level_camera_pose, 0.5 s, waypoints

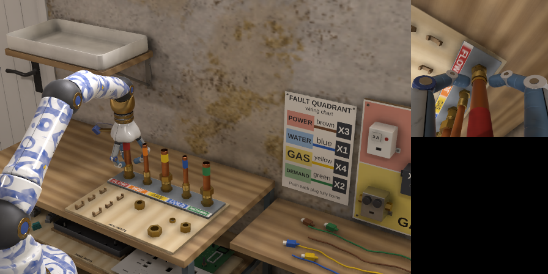R -265 928 1712, 0 100 1, 57 -1 82, 34, tips 0 -25 132, 22 12 132, -22 12 132. Base. Camera 994, -1 44 90, 100 2 0
R434732678500600501557499582034t500500500i500500500m500500500 B500500500

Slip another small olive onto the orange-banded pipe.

R436710674500600500555500584029t500503500i498499500m502499500
